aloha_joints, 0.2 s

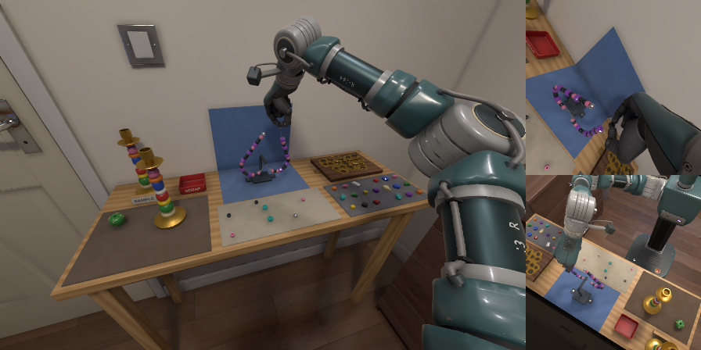R joints 119 43 -92 75 -97 85 -168, 640 -247 211, -2 -28 -96, 97 24 -9, 1, tips 17 35 106, 18 56 108, 7 44 68, -10 41 60, -22 41 54. Torso joints 443. Base. Head -18 33. Camera 138 -30 401, 79 -25 -55, -30 -95 0
[2.079, 0.745, -1.614, 1.307, -1.686, 1.489, -2.940, 0.01, 0.017, 0.035, 0.106, 0.018, 0.056, 0.108, 0.007, 0.044, 0.068, -0.010, 0.041, 0.060, -0.022, 0.041, 0.054, 0.443, 0.000, 0.000, 0.000, -0.308, 0.583]

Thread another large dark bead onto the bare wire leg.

[2.074, 0.749, -1.614, 1.314, -1.688, 1.485, -2.937, 0.00, 0.018, 0.037, 0.105, 0.019, 0.053, 0.107, 0.007, 0.044, 0.068, -0.010, 0.041, 0.060, -0.021, 0.041, 0.054, 0.443, 0.000, 0.000, 0.000, -0.309, 0.583]
